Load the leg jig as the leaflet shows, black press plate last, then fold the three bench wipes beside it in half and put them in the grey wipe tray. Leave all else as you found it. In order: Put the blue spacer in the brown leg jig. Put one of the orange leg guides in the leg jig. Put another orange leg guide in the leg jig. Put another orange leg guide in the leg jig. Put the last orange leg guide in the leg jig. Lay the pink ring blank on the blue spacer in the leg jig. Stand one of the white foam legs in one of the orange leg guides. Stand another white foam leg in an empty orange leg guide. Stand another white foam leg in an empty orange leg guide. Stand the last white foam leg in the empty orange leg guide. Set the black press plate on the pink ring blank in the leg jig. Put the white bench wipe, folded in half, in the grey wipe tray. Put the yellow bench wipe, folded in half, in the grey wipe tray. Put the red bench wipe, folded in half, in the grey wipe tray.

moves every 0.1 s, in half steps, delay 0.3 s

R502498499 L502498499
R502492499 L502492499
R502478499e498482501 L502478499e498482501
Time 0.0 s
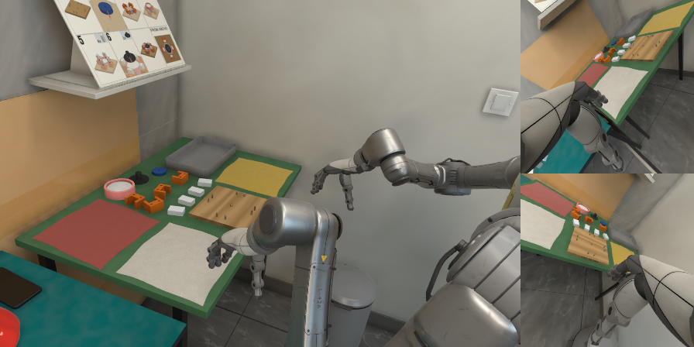C527 R570632485500600500428500570104t509490633i525612635m507613635r489613631e664614501 L509634399500600500572500430104t509510633i525388635m506387635r489387631e543652331

R501464497e500464500 L502464499e500464500
R501452497e498456501 L501454497e498456501
R502452499e498458501 L502454496e498458504
R502460499e500460500 L502460499e500460500
R502476499e503470498 L500474500e506468494
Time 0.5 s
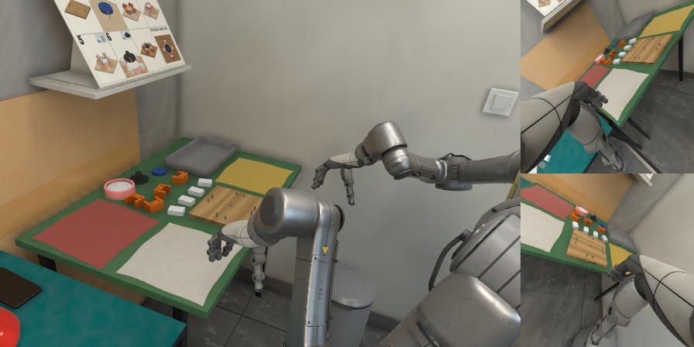C527 R570626485500600500428500570104t509490633i525612635m507613635r489613631e664610502 L509629400500600500572500430104t509510633i525388635m506387635r489387631e543648332

hold
R501498497
hold
hold
hold
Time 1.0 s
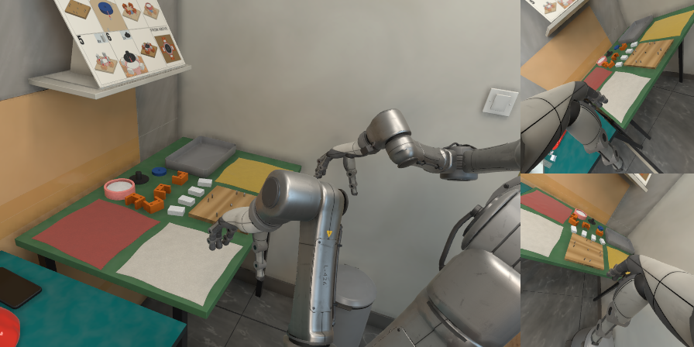C527 R570619485500600500428500570104t509490633i525612635m507613635r489613631e664602501 L509622399500600500572500430104t509510633i525388635m506387635r489387631e544639331

L503498498 B501500501
B506499502
B514497505
B521496508
B528495511
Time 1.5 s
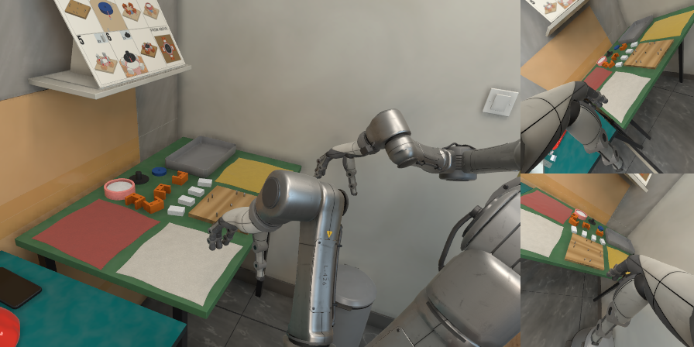C527 R570619485500600500428500570104t509490633i525612635m507613635r489613631e664602501 L509622399500600500572500430104t509510633i525388635m506387635r489387631e543640331

B535494514
B541492516
R502498499 B546492518
B550491520
B554490521
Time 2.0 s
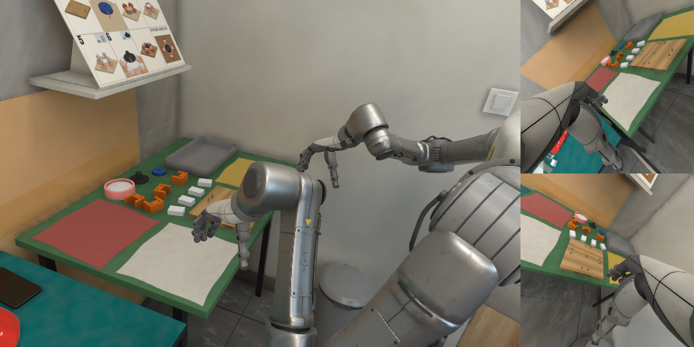C527 R556619494500600500425500567104t509490633i525612635m507613635r489613631e651602513 L498622406500600500575500433104t509510633i525388635m506387635r489387631e537640339

B557490522
B558490523
B558490523
B559490523
B557490523
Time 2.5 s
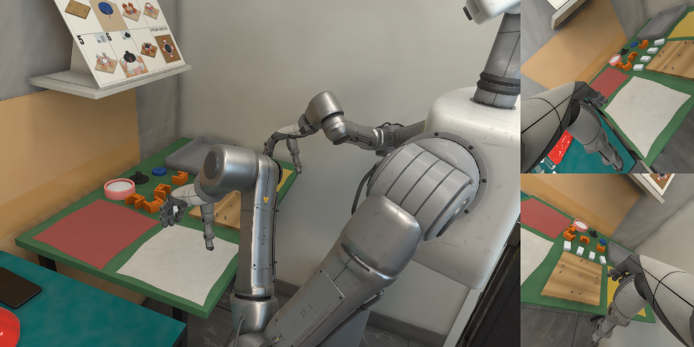C527 R529619511500600500420500561104t509490633i525612635m507613635r489613631e623602536 L478622418500600500580500439104t509510633i525388635m506387635r489387631e522640353

B555491522
B551491520
B547491518
B542492517
B536494514
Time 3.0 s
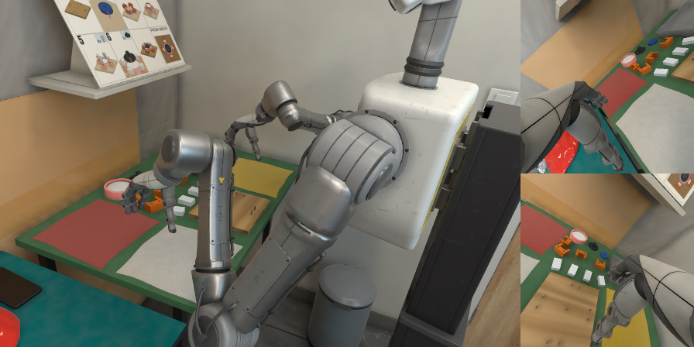C527 R497619525500600500416500554104t509490633i525612635m507613635r489613631e589602558 L454622429500600500584500446104t509510633i525388635m506387635r489387631e504640368

B530495512
B523496509
B515497506
B507498503
hold
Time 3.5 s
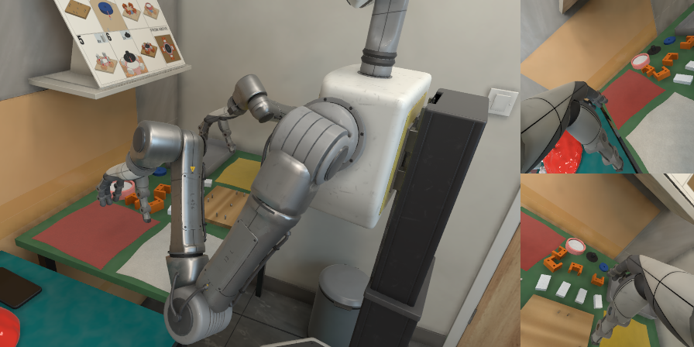C527 R476619533500600500413500549104t509490633i525612635m507613635r489613631e564602573 L439622435500600500587500451104t509510633i525388635m506387635r489387631e491640377

hold
hold
hold
hold
hold
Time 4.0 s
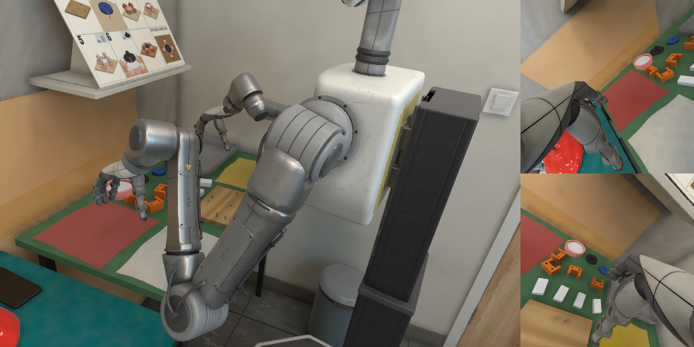C527 R474619534500600500412500548104t509490633i525612635m507613635r489613631e559602575 L437622435500600500588500452104t509510633i525388635m506387635r489387631e489640379

hold
hold
Rr500498500
Rr499474500
Ri501500500r499442481
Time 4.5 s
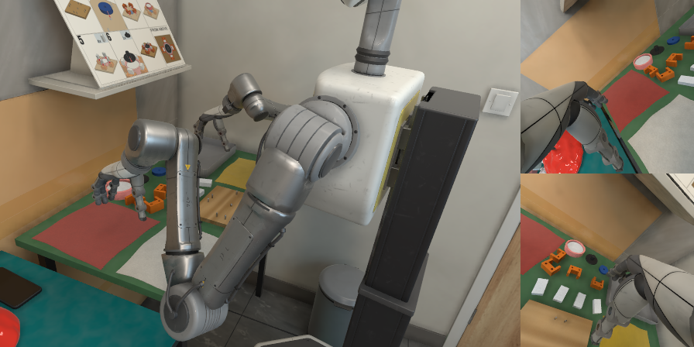C527 R474619534500600500412500548104t509490633i525612635m507613635r489613631e559602575 L437622436500600500588500452104t509510633i525388635m506387635r489387631e488640379

Rr500437454
Rr501462446
Rr502488464
hold
Rr501500494
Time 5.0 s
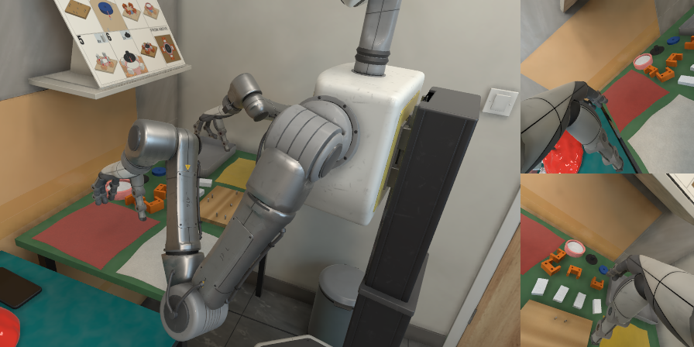C527 R473619534500600500412500548104t509490633i526612635m507613635r488547599e559602575 L437622436500600500588500452104t509510633i525388635m506387635r489387631e489640379

R498500501t501504501i500498501m500498500
R487510509500496500500t501507501i500494501m500494500
R472520519500492500500t502510500i500491500m500491500r500500499
R458528530500488500500t502510500i500492499m500490500
R448534537501484502500t501509500m500490500
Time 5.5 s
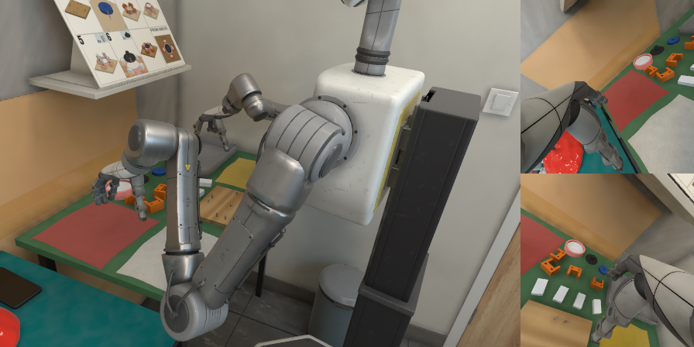C527 R473620535500600500412500548103t509492634i526611635m507612635r490543572e559602575 L437622436500600500588500452104t509510633i525388635m506387635r489387631e489640379

R441540541499482503500t501503500i500498499m500495500
R437542543499482503500t500503500i500496500m500495500
R436542544499482503500t500504500m500498500r500500499
R434544545499482503500t501514500i500492501m500493500r500500497
R434544545501482502500t500501500i500498500m500499500r499500500
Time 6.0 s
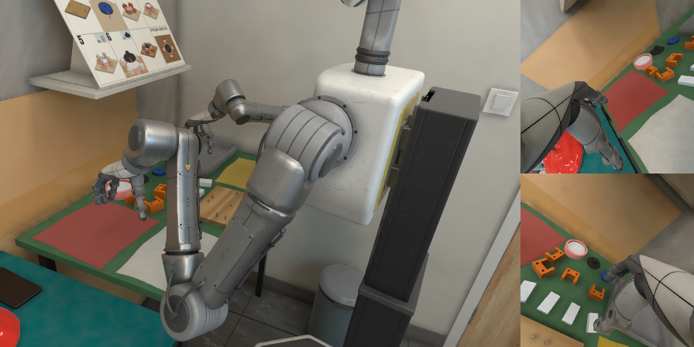C527 R461628543501600500407501537078t511505634i526600635m506598635r490543572e559601576 L437622436500600500588500452104t509510633i525388635m506387635r489387631e489640379

R436544544502482503500t499496500r500500501e467490493
R435544543501484504500t499493500
R435544543499486503500i500501500
R434546541499490503500
R436546537
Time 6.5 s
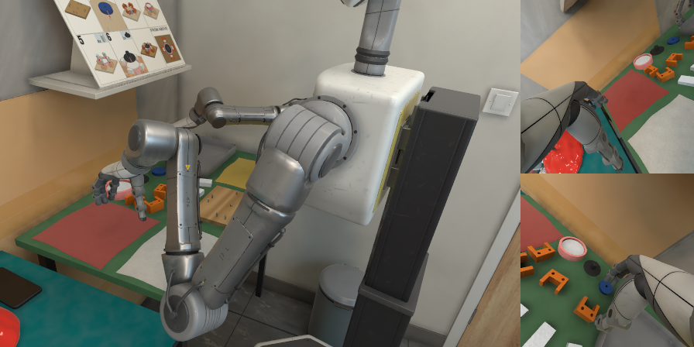C527 R441642557501600500402501519071t512508634i526595635m506595635r489543571e552599574 L437622436500600500588500452104t509510633i525388635m506387635r489387631e489640379

R443542530
R453536523502500503500
R466526517
R479518511
R489506505
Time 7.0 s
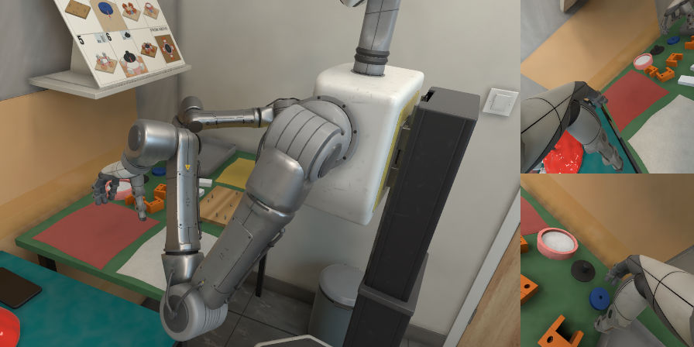C527 R425654566501600499401502513073t511506634i526596635m506595635r490543571e538598567 L437622436500600500588500452104t509510633i525388635m506387635r489387631e488640379

hold
hold
hold
hold
hold
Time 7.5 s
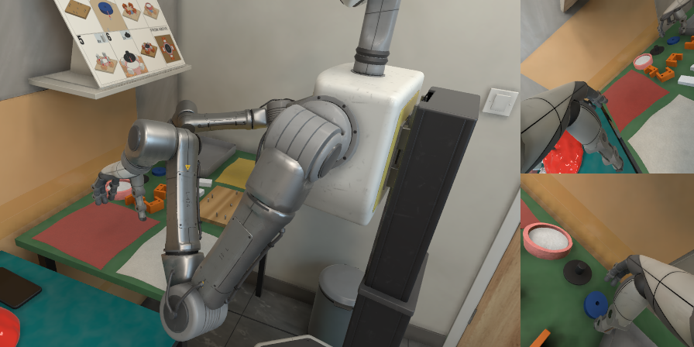C527 R419658569500600500401500513073t511506634i526596635m506595635r490543571e533598563 L437622436500600500588500452104t509510633i525388635m506387635r489387631e489640379

hold
R503496498
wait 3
R503500501t500503500i500497500m500497500
R503504498t500505500r500500499
R505508497t501516499i499492500m500492499r500500497
R503508498t500501500i500499500m500499500r499500500
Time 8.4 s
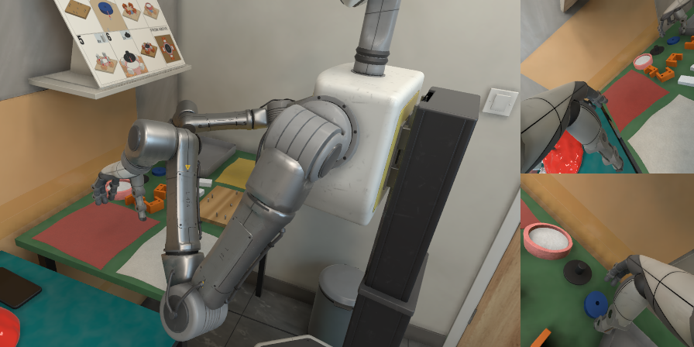C527 R420658569500600500401500513073t511506634i526595635m506595635r490543571e533598563 L437622436500600500588500452104t509510633i525388635m506387635r489387631e489640379

R503508498t499496500i500501500r500500501
R503508498r500500502
R503508498
R503506498m500501500
R503508498
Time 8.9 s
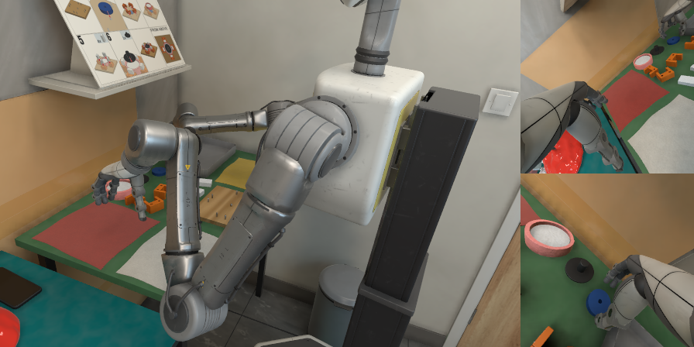C527 R420661568500600500401500513065t512511634i525592635m506592635r489543571e533600563 L437622436500600500588500452104t509510633i525388635m506387635r489387631e489640379

R503508501
R503508501
R502508499
R501508497
R502508499
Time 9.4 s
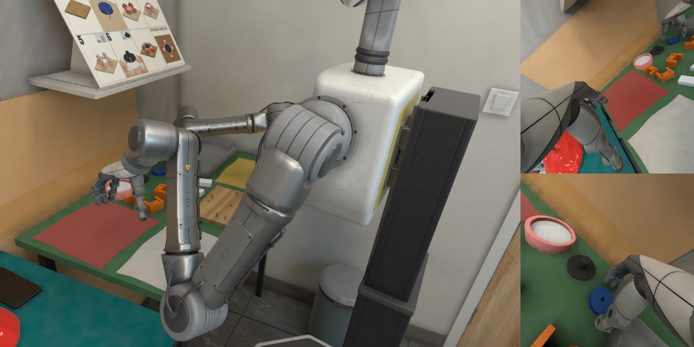C527 R420663569500600500401500513067t512509634i525592635m507593635r489543571e533601562 L437622436500600500588500452104t509510633i525388635m506387635r489387631e489640379

R503506498
R504504499
R503502501
R502502499
R502502499
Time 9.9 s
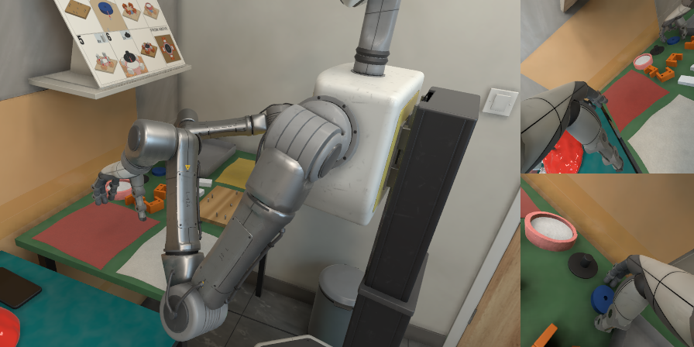C527 R420666568500600500401500513067t512509634i525592635m507593635r489543571e533602561 L437622436500600500588500452104t509510633i525388635m506387635r489387631e489640379

R502502499
R502502499
R503502498
R503504498
R502506499
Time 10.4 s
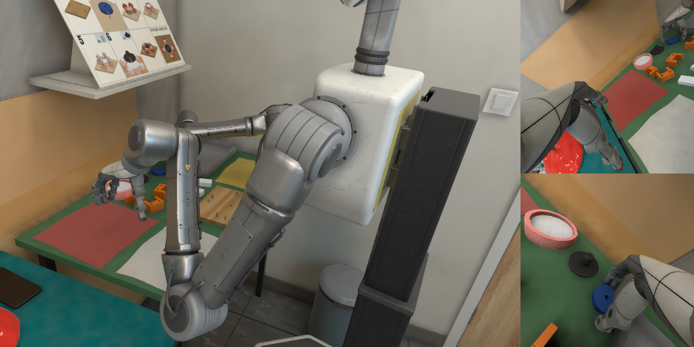C527 R420667568500600500401500513067t512509634i525592635m506592635r489543571e533602560 L437622436500600500588500452104t509510633i525388635m506387635r489387631e489640379

R502508499
R504510499t500501500m501501501
R502498499
hold
R502500499
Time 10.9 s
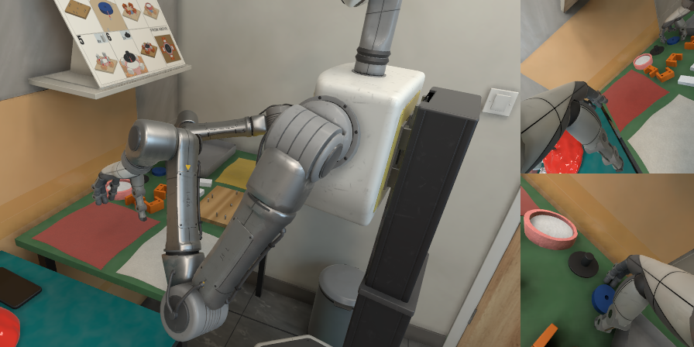C527 R420667568500600500401500513067t512508634i525592635m506592635r489543571e532602560 L437622435500600500588500452104t509510633i525388635m506387635r489387631e489640379

hold
hold
hold
Rt500502500i500497500m500497500
Rt501504500i500495500m500495500
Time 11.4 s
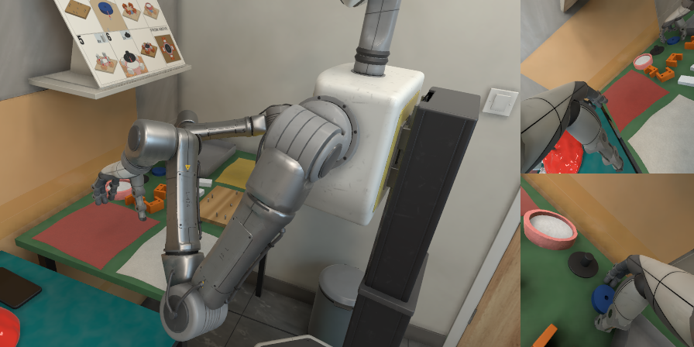C527 R420667568500600500401500513067t512509634i525592635m507592636r489543571e532602560 L437622436500600500588500452104t509510633i525388635m506387635r489387631e489640379

Ri500495500
Rt501504500i500495500m500495500
Rt501504500i500495500m500495500
Rt501504500i500495500m500495500
Rt501504500i500495500m500495500
R504500499t501504500i500495500m500495500
Rt500499500i500500499m500494500
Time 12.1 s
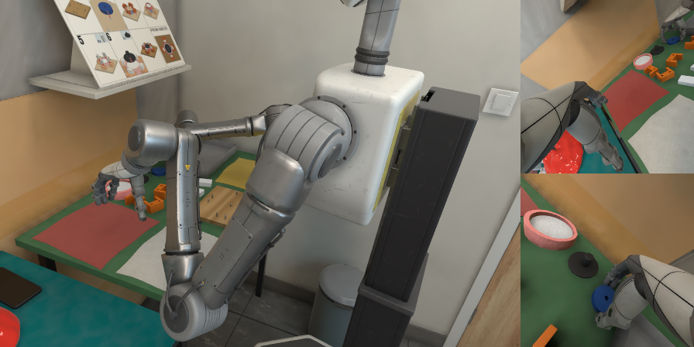C527 R420667568500600500401500513057t513514634i525585635m507590636r489543571e532602560 L437622436500600500588500452104t509510633i525388635m506387635r489387631e489640379

hold
Rm500494500
Ri500501501
Ri500501501m500494500
Rm500494499
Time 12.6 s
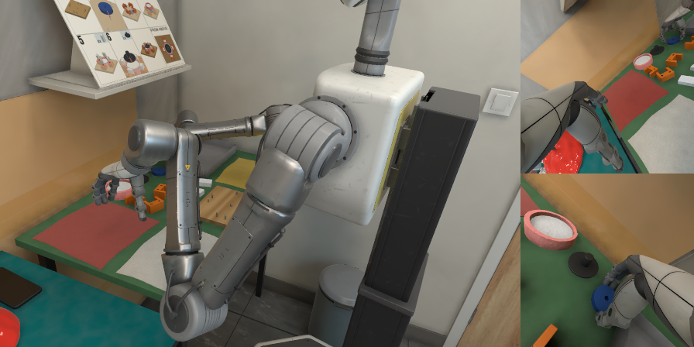C527 R420667568500600500401500513053t513515634i526583635m507586636r489543571e533602560 L437622436500600500588500452104t509510633i525388635m506387635r489387631e489640379

Rt500507500i500497500m500496499r500500499
Rt501514498i499494499m499494498r500500497
Rt501519497i499492498m499491497
Rt501517497r500500497
Rt501517497i499491499m500488497r500500497
Rt501517497r500500497
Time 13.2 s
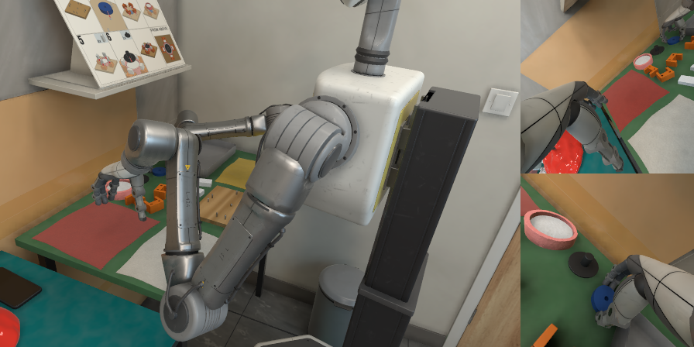C527 R420667568500600500401500513050t513517634i526582636m507584636r489543570e533602560 L437622436500600500588500452104t509510633i525388635m506387635r489387631e489640379

Rt501517497r500500497
Rt500517497m500489498r500501497
Rt500517497i500492499r500501497
Rt500517497r500501497
Rt500518497
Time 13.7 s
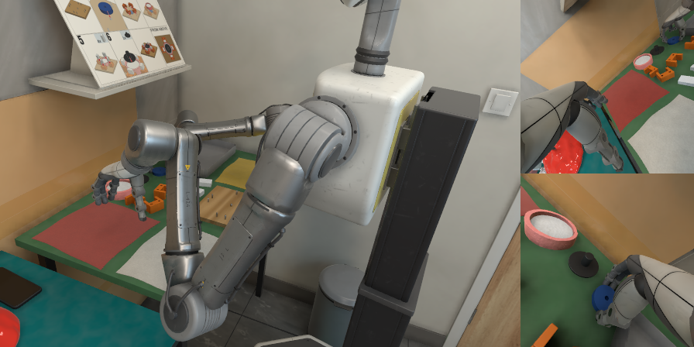C527 R420667568500600500401500513048t513518634i525581635m507583635r489544565e532602560 L437622436500600500588500452104t509510633i525388635m506387635r489387631e489640379

R503490498t500518497i499493499r500501498
R503472498t500518497
R505450497t500518498r500502499
R510434493t500518498
R527436480t500518497
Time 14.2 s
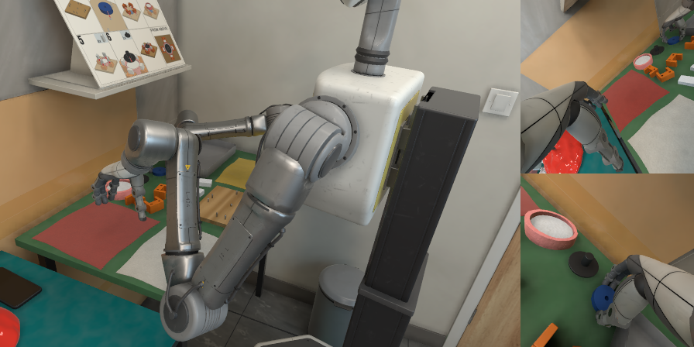C527 R420667568500600500401500513048t513518634i526581635m507583635r489545561e533602560 L437622436500600500588500452104t509510633i525388635m506387635r489387631e489640379

R552454463t500518497
R569476452t500518497
R578490447t500518497
R579496446t500518497e559518517
R578498444t500518497e556516513
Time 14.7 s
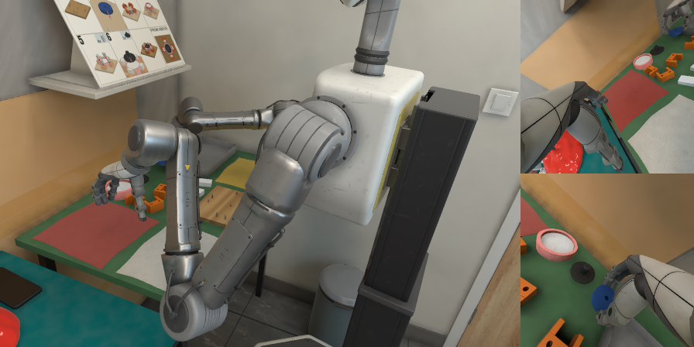C527 R426653564500600501401499513048t513518634i526581635m507583636r489547560e540600567 L437622436500600500588500452104t509510633i525388635m506387635r489387631e489640379

R578498444t500518497e554518510
R578498444t500518497
R578498444t500518497
R578498444t500518497
R578500444t500518497
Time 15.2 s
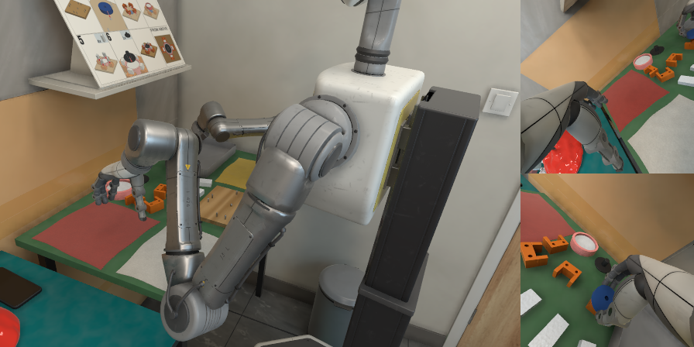C527 R447651550499600501401499513048t513518634i526581635m507583636r489547560e558606572 L437622436500600500588500452104t509510633i525388635m506387635r489387631e489640379

R578500444t499518497
R580498443t499518497
R580498443t499518497e542516494
R578500444t499518497e541516493
R578508444t499518497e542522484
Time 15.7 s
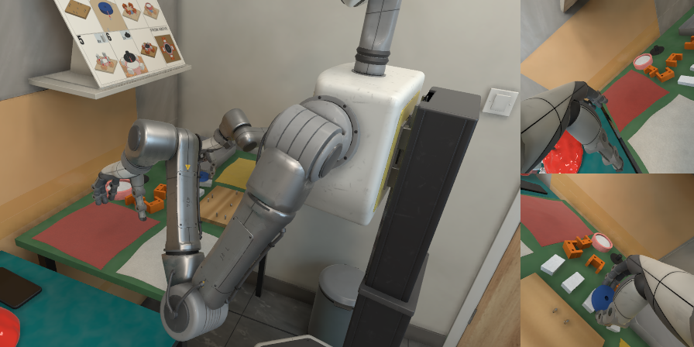C527 R468651535499600500401499513048t513518634i526581635m507583636r489547560e572612571 L437622436500600500588500452104t509510633i525388635m506387635r489387631e489640379

R570516450t499518497e542524480
R555530457t499518497e538524478
R541534468t499518497e532522479
R531530478t499518497
R519520485t499518497
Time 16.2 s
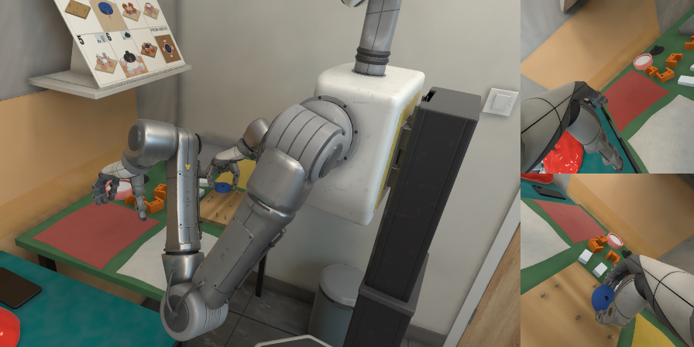C527 R488652521499600500401499513048t513518634i526581635m507583636r489547560e585618568 L437622436500600500588500452104t509510633i525388635m506387635r489387631e488640379

Rt499518497
Rt499518497
R502498499t499518497
Rt499518497
R502500499t499518497
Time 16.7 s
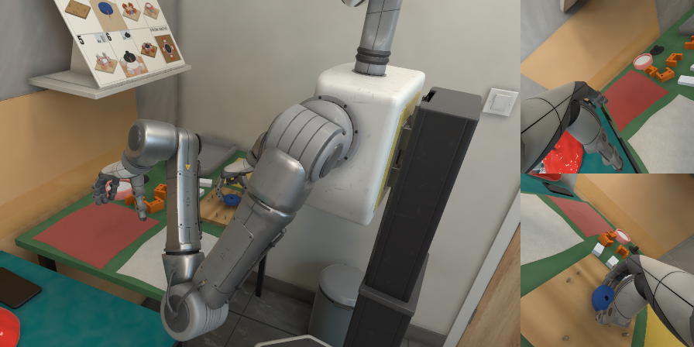C527 R495659516500600500401500513048t513518634i526581635m507583636r489547560e591622564 L437622436500600500588500452104t509510633i525388635m506387635r489387631e489640379

R502504496t499518497m500490498
R502508496t499518497
R502508496t499518497
R502508496t499518497
R502506499t499518497
R502506499t499518497
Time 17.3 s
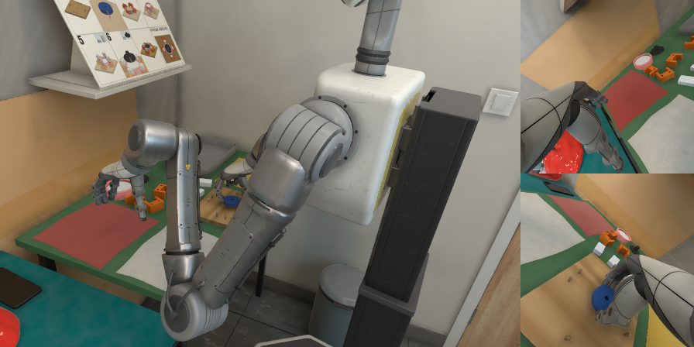C527 R495660515500600500401500513048t513518634i526581635m507583636r489547560e591623563 L437622436500600500588500452104t509510633i525388635m506387635r489387631e489640379

R502504499t499518497
R502504499t498518497
R502504499t498518497
R502504499t498518497
R502504499t498518497
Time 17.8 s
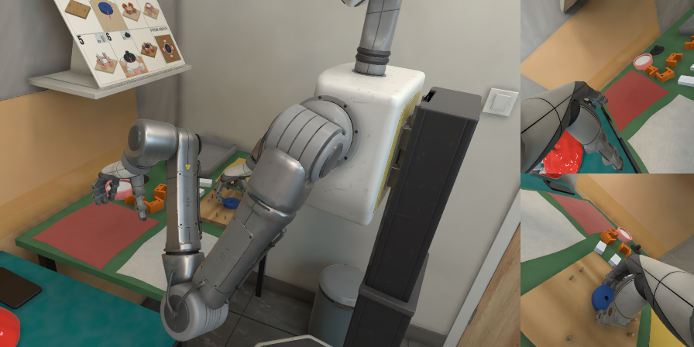C527 R495662515500600500401500513048t513518634i526581635m507583636r489547560e592623562 L437622436500600500588500452104t509510633i525388635m506387635r489387631e489640379

Rt498518497
R502502499t498518497
R502504499t498518497
Rt498518497
R502506499t498518497
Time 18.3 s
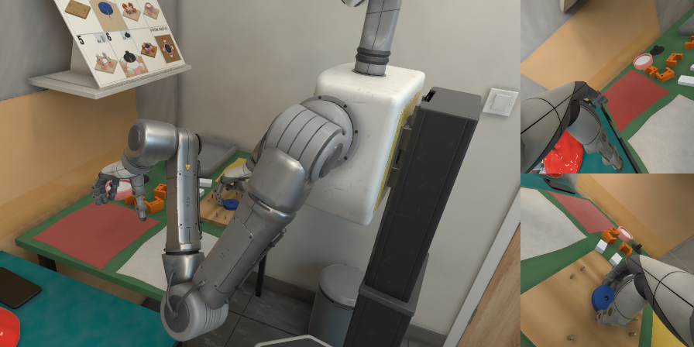C527 R495663515500600500401500513048t513518634i526581635m507583636r489547560e593624562 L437622436500600500588500452104t509510633i525388635m506387635r489387631e489640379

R502498499t498518497
Rt498518497
Rt498518497
Rt498518497
Rt498518497
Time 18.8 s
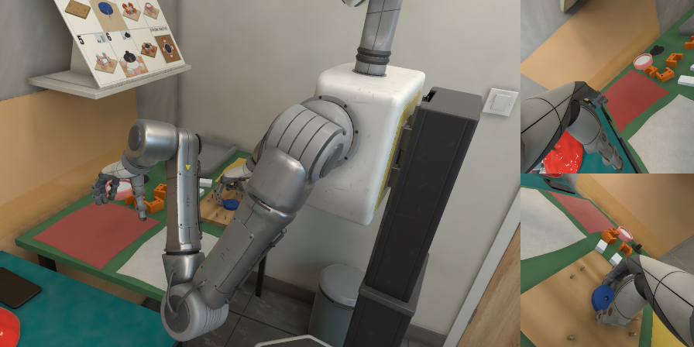C527 R495663515500600500401500513048t513518634i526581635m507583636r489547560e593624562 L437622436500600500588500452104t509510633i525388635m506387635r489387631e489640379

Rt498518497
Rt499509498i499496499m500495499
Rt500501500i500500501m500499500
Rt500499500i500501500m500501500
hold
Rt500499500i500501499m500501500
R502500499i500501500m500501500
Rt499496500i500506500m500505500
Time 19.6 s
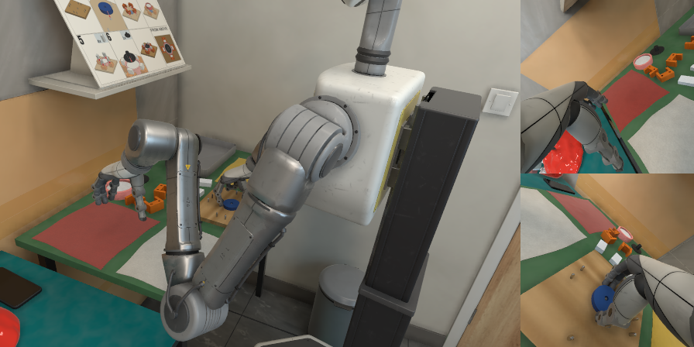C527 R495663515500600500401500513052t513516634i526582636m507585636r489547560e593624562 L437622436500600500588500452104t509510633i525388635m506387635r489387631e489640379

Rt499494500i500509500m500509500r500498505
Rt499495500m500510500
Rt500498500r500499506
Rm500504499r500499506
Rr500499505
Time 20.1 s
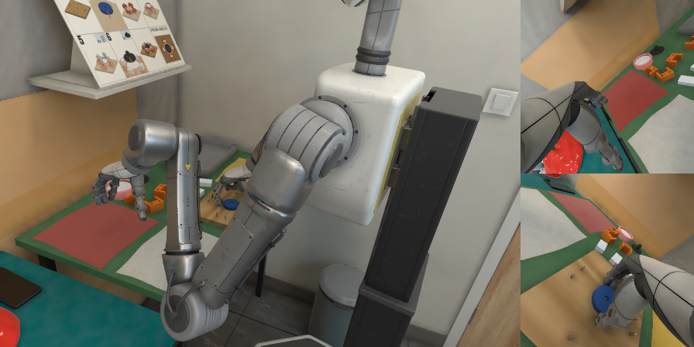C527 R495663515500600500401500513063t512511634i526590635m507591635r489546563e593624562 L437622436500600500588500452104t509510633i525388635m506387635r489387631e489640379

R502496499m499500500r500499504
R502490499m500497501
R502480499m500496501
R502472499
R502476499
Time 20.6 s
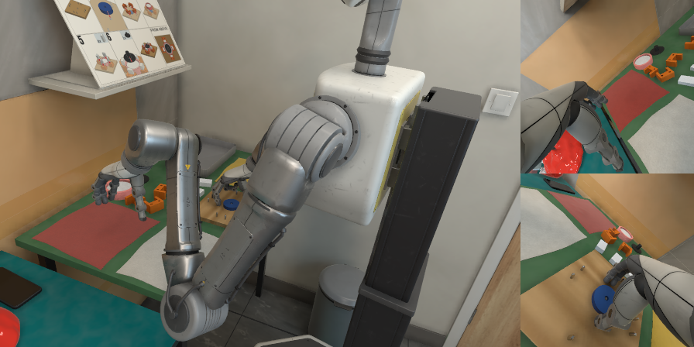C527 R495663515500600500401500513067t512510634i526592635m507596635r489544571e593624562 L437622436500600500588500452104t509510633i525388635m506387635r489387631e489640379

R502488499
hold
R500498500
hold
R498488501t500502500i499496500m500496500
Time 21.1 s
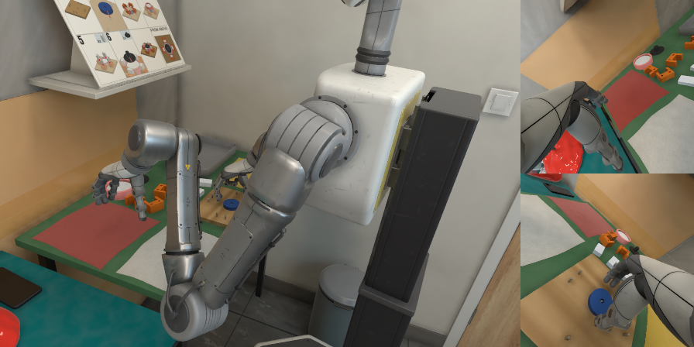C527 R495658515500600500401500513066t512510634i526592635m507592636r489544571e591623563 L437622436500600500588500452104t509510633i525388635m506387635r489387631e489640379

R494470502t501506500i499492500m500493500
R479462504t501509500i500490500m500490500
R456462510t502510500i500489500m500489500
R435472514t502510500i500495500m500494500
R422486515500502500500t501503500i500495500m500495500e427488505
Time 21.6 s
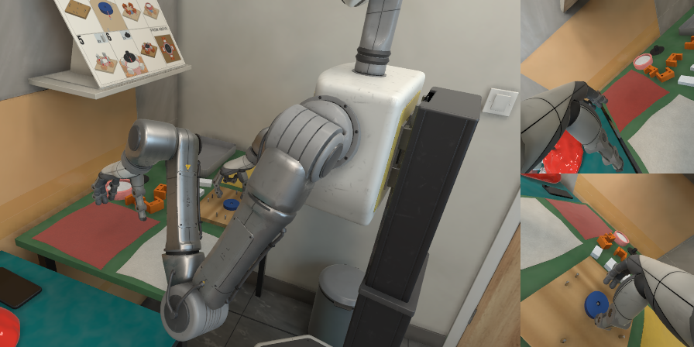C527 R494654516500600500401500513057t512514634i525586635m507587636r489544571e590622564 L437622436500600500588500452104t509510633i525388635m506387635r489387631e489640379

R414496515t501503500e428488499
R411500517i500498500m500497499e429490494
R411500517499502503500t501508498i500496499m500495498r500500498e431490490
R414500518499504503500t500501500i500501500m500500499r500499500
R414500518i500501500m500502500
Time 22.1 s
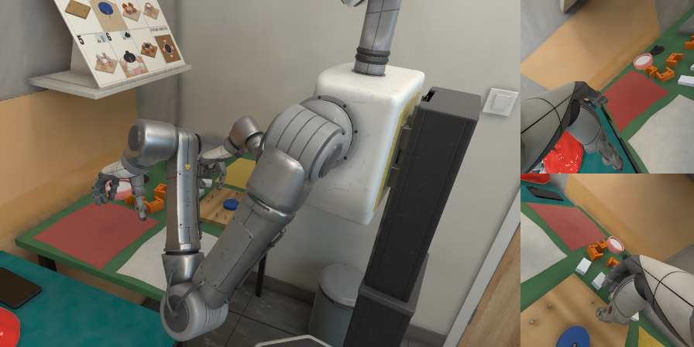C527 R474650520501600500401501514037t514523634i526577635m507577636r489544571e572619565 L437622436500600500588500452104t509510633i525388635m506387635r489387631e489639379

R412502519501502502500m500503501r500500501
R411502517501502502500
R411502517
R420508516499502503500
R436518515
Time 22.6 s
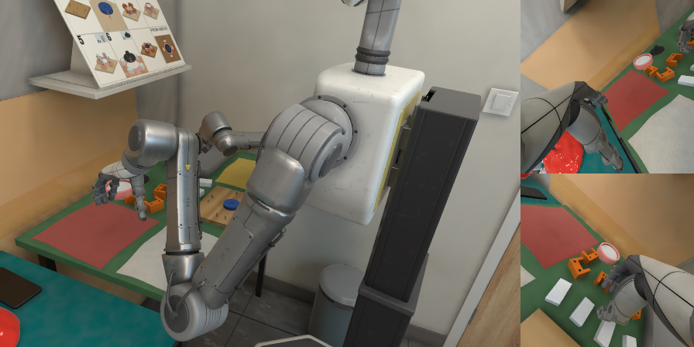C527 R449651525501600500401501516035t514525634i526577635m507577635r489543571e554616562 L437622436500600500588500452104t509510633i525388635m506387635r489387631e489639379

R457524511502502503500e470494484
R477526505
R491522504
hold
hold
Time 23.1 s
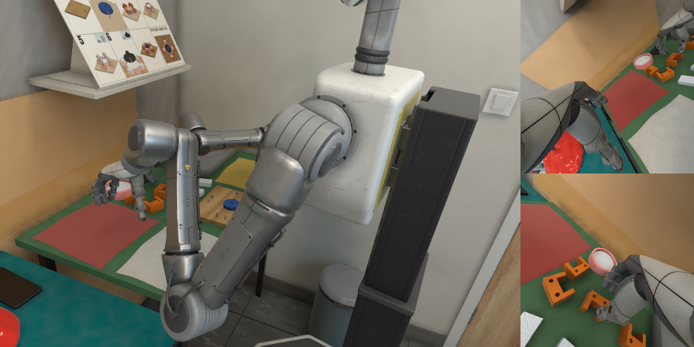C527 R431655529501600500402501518036t514525634i526577635m507577635r489544571e540612557 L437622436500600500588500452104t509510633i525388635m506387635r489387631e489639379

hold
R503502501
R503506501
R502508499
R502508499
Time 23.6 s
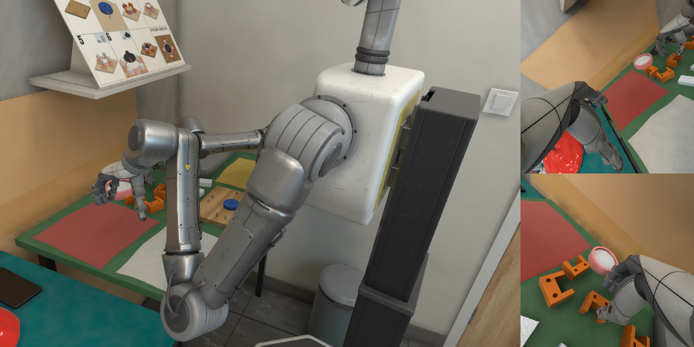C527 R431658529500600500402500518036t514525634i526577635m507577635r489544571e539613555 L437622436500600500588500452104t509510633i525388635m506387635r489387631e489639379

R503508498
R502508499
R503506501
R503506501
R503508501
